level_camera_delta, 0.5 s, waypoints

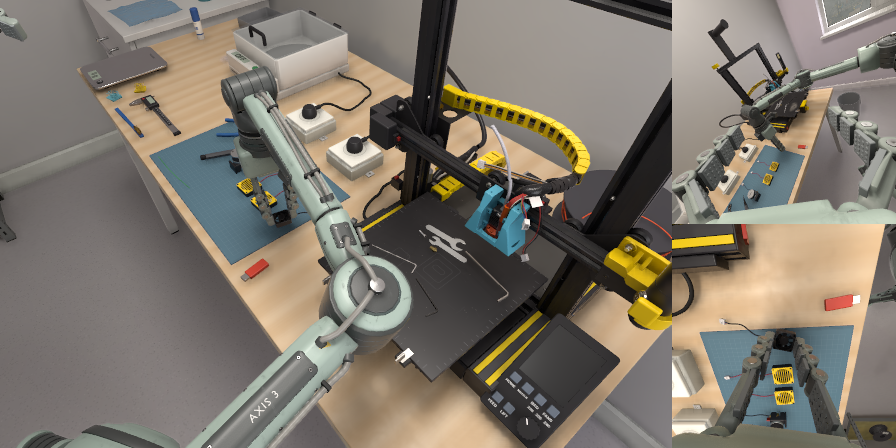R -123 541 532, 3 100 2, -93 4 -37, 30. L -403 214 446, 93 25 -26, -32 25 -91, 116. Camera 599, -3 74 67, 100 4 0

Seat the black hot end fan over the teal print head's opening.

R566414463539488445497 L500500500
